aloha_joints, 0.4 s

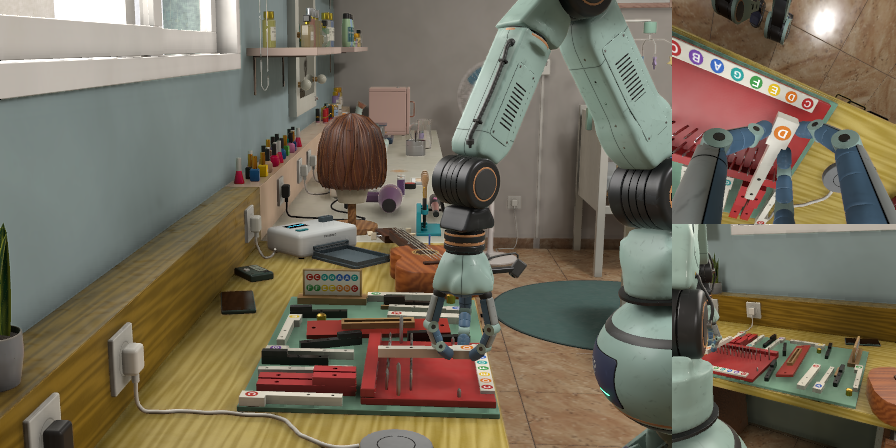R joints -34 14 126 -11 31 -40, 290 211 79, 0 0 -100, 13 99 0, 29, tips 0 -23 146, 18 12 146, -20 12 147. Torso joints 196. Base. Camera 371 1483 521, 8 -98 -20, -100 -8 -1
[-0.591, 0.251, 2.207, -0.196, 0.538, -0.691, 0.21, 0.000, -0.023, 0.146, 0.018, 0.012, 0.146, -0.020, 0.012, 0.147, 0.196, 0.000, 0.000, 0.000]

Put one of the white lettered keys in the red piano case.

[-0.587, 0.260, 2.212, -0.192, 0.516, -0.697, 0.10, 0.000, -0.018, 0.144, 0.015, 0.006, 0.144, -0.018, 0.009, 0.146, 0.196, 0.000, 0.000, 0.000]
